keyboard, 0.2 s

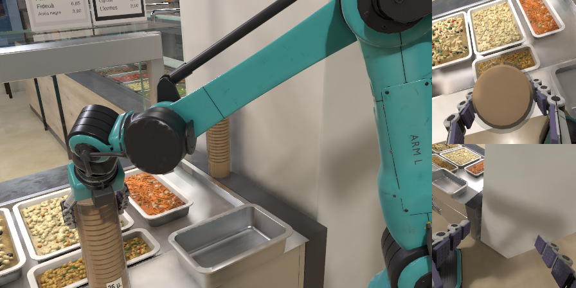R 601 236 880, -59 64 49, 58 -8 81, 116. L -251 409 677, -27 82 50, 88 0 48, 80. Camera 1523, -2 38 93, 100 5 0

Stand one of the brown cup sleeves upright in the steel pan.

L> r10 x3
